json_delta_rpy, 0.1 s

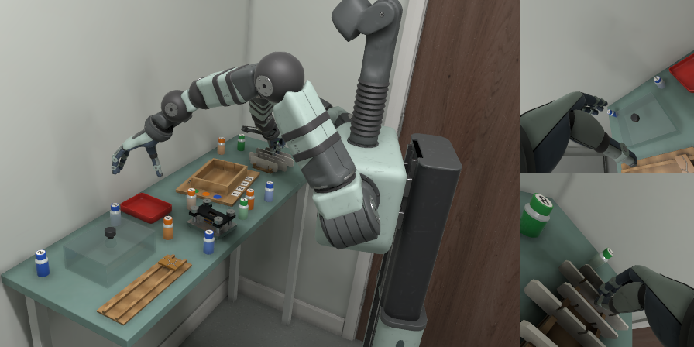R 303 -683 42, -6 -12 -99, -39 -91 13, 0, tips 13 33 105, 20 45 106, 5 46 106, -9 34 56. L 561 29 271, 0 0 -100, -100 0 0, 81, tips 13 10 103, 18 -89 104, 3 -89 105, -11 -90 102. Base. Camera 157 1059 825, 10 -89 -45, -99 -15 8

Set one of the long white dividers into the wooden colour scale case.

{"right": {"position": {"x": 0.0, "y": -0.1, "z": 0.7}, "grip": 0.01, "thumb": {"thumb_x": 0.5, "thumb_y": 3.8, "thumb_z": -0.8}, "index": {"index_x": 0.1, "index_y": -1.8, "index_z": -0.4}, "middle": {"middle_x": -0.5, "middle_y": -1.8, "middle_z": -0.7}, "ring": {"ring_x": 0.0, "ring_y": 0.0, "ring_z": -1.0}}}
